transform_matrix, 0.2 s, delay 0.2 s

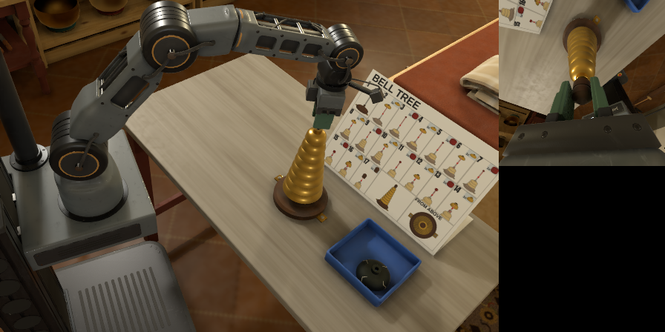R 578 -110 1039, -1 1 -100, -45 -89 0, 28. Base. Camera 54 -736 1734, 33 58 -74, 91 -41 8
matrix: 0.892 -0.452 -0.006 0.578 -0.452 -0.892 0.009 -0.110 -0.010 -0.005 -1.000 1.039; gripper: 0.028
base: 0.000 0.000 0.000

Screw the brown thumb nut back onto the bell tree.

matrix: 0.892 -0.452 -0.005 0.577 -0.452 -0.892 0.007 -0.112 -0.008 -0.004 -1.000 1.032; gripper: 0.019
